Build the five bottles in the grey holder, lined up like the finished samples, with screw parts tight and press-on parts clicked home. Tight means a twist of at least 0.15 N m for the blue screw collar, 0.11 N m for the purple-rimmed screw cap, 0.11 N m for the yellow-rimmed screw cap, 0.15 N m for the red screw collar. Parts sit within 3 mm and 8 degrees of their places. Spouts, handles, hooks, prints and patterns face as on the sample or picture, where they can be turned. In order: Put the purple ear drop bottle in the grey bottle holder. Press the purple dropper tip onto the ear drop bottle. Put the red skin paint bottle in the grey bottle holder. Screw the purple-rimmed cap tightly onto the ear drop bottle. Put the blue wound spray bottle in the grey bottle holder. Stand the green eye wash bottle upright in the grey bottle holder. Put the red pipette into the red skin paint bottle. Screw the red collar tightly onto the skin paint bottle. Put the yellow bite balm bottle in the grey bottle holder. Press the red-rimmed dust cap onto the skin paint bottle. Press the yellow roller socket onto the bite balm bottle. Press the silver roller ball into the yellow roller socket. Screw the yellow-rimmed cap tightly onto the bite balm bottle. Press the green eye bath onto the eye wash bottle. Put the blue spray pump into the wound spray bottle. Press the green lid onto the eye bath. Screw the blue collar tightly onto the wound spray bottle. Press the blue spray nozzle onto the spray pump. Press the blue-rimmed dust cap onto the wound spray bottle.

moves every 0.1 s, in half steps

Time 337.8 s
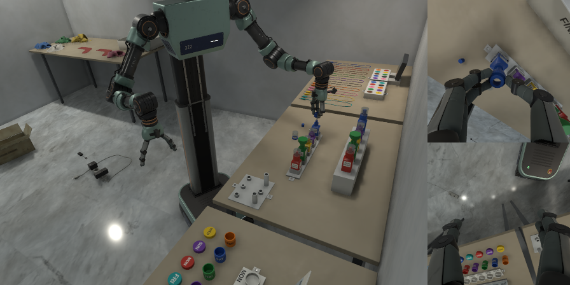C534 R429671491500600500576500565126t500425646i512574647m488574647e382627553 L619687578500600505511505401019t500518644i512481646m488481646e573629641

hold
hold
L500504503
L500512503500500503500
L497524503
L499532501
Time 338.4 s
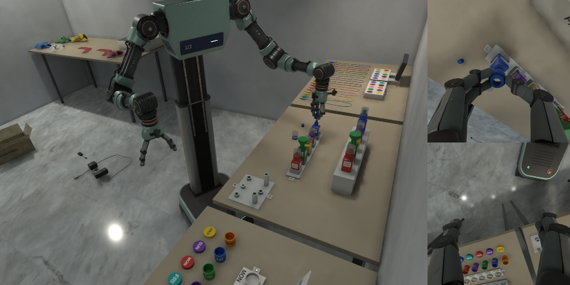C534 R429670491500600500576500565126t500425646i512574647m488574647e382627553 L619690579499600505511505401019t500518644i512481646m488481646e572629640

L499534501t500482493i500516494m500516494
L499528501
L499520501
L499514501
L499508501
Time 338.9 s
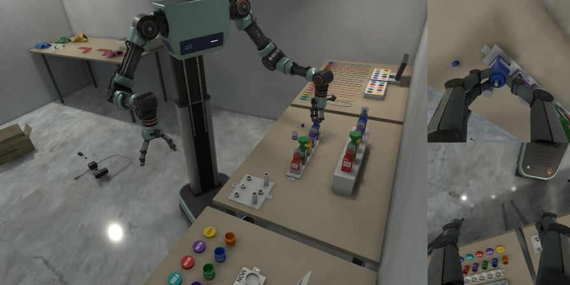C534 R429671491500600500576500565126t500425646i512574647m488574647e382627553 L619697579499600505511505401019t500518645i512482646m488482646e571631638

hold
hold
L499500501500526500500
L499502501500554500500
L497502503500580500500
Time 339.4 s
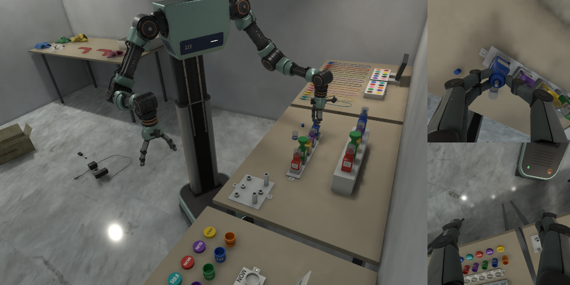C534 R429671491500600500576500565126t500425646i512574647m488574647e382627553 L619697578500600505485505401019t500518645i512482646m488482646e570631638

L496500504500598500500
L496502504500604500500
L496502504500606500500
L497502506500604500500
L497502506500606500500
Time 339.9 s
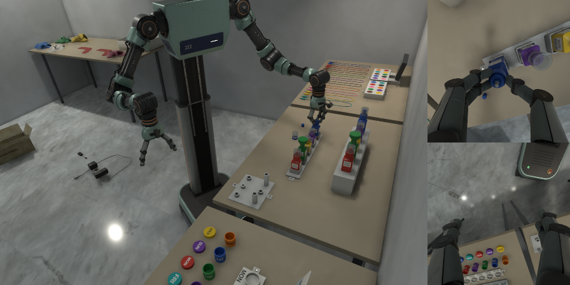C534 R429671491500600500576500565126t500425646i512574647m488574647e382627553 L618697579504600503411505455019t500518645i512482646m488482646e569632641

L497502506501606501500
L497502506501606501500
L500502506499606501500
L500502506499606501500
L500502506500608500500
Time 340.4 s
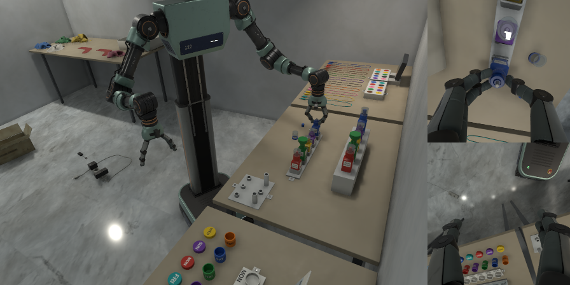C534 R429671491500600500576500565126t500425646i512574647m488574647e382627553 L618698579504600498413505549019t500518645i512482646m488482646e569631645

L500502506500606500500
L501502504500606500500
L501502504500604500500
L501502504500606500500
L501502504500606500500
